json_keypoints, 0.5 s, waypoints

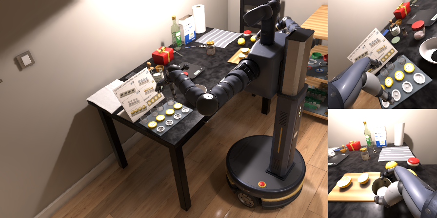R 376 -596 836, 16 68 -72, 98 -17 5, 52, tips 15 13 124, 21 80 125, 4 80 125, -13 75 121, -28 75 109. L 431 400 941, 0 0 -100, -99 17 0, 96, tips 15 12 123, 21 -106 124, 4 -106 125, -13 -107 122, -28 -104 102. Base. Camera -549 1313 1875, 60 -52 -61, -73 -66 -15
{"right": {"points": [357.1, -677.1, 922.7, 340.5, -589.7, 834.4, 411.6, -602.2, 838.2], "thumb": [15.3, 13.2, 124.5], "index": [21.2, 80.4, 125.4], "middle": [3.6, 80.4, 125.5], "ring": [-12.8, 75.0, 121.1], "little": [-27.8, 75.2, 109.3]}, "left": {"points": [430.5, 400.6, 1060.6, 373.4, 410.3, 940.5, 487.7, 390.6, 940.6], "thumb": [15.1, 12.0, 123.1], "index": [21.1, -105.7, 124.2], "middle": [4.0, -106.2, 125.3], "ring": [-12.5, -106.9, 121.6], "little": [-28.1, -104.4, 102.2]}, "base": [0.0, 0.0, 0.000]}

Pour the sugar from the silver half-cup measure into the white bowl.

{"right": {"points": [349.8, -718.5, 874.7, 342.7, -628.9, 790.2, 398.4, -642.8, 790.3], "thumb": [17.3, 36.2, 120.5], "index": [20.2, 66.4, 123.4], "middle": [3.9, 72.6, 124.1], "ring": [-12.5, 73.5, 121.3], "little": [-27.7, 75.0, 109.3]}, "left": {"points": [430.7, 400.3, 1060.6, 373.7, 410.1, 940.6, 488.0, 390.3, 940.7]}}
